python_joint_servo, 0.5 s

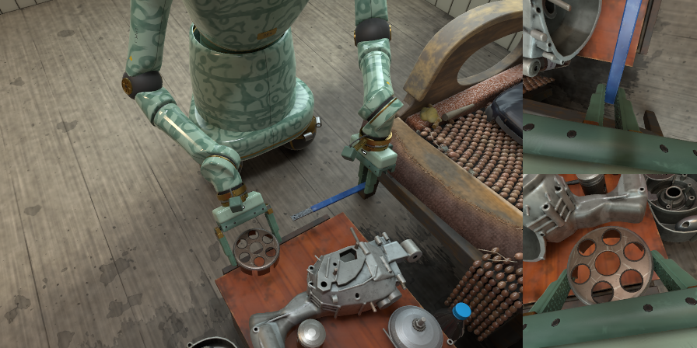R joints 23 23 -16 94 14 -45 38, 610 -292 81, 71 -1 -71, 0 -100 1, 107. L joints 54 -2 -38 77 43 -101 -25, 620 11 127, 20 -13 -97, -98 5 -21, 14. Torso joints 20. Camera 1001 -471 907, -55 29 -79, 49 87 -3
right.servo_j([0.403, 0.407, -0.274, 1.636, 0.238, -0.787, 0.662])
right.gripper.move(0.107)
left.servo_j([0.941, -0.043, -0.661, 1.347, 0.749, -1.768, -0.430])
left.gripper.move(0.014)
torso.move(0.020)

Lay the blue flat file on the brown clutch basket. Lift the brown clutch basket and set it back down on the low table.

right.servo_j([0.297, 0.327, -0.258, 1.859, 0.179, -0.960, 0.714])
right.gripper.move(0.097)
left.servo_j([0.938, -0.151, -0.632, 1.443, 0.764, -2.005, -0.243])
left.gripper.move(0.000)
